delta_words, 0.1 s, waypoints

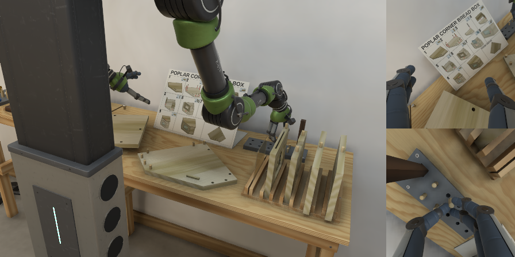R 367 600 1210, 0 100 0, -90 0 -45, 0, tips 0 -9 145, 12 10 147, -12 4 145. L -210 422 1319, 67 40 63, 39 54 -75, 126, tips 0 75 145, 12 -74 147, -12 -74 147. Base. Camera 654, 1 42 91, 100 -2 0

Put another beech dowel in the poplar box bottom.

R left 99 up 14 near 3 tipnear 1 ccw 10t500504499i500494498m500500501 L left 1 away 1 B500500500
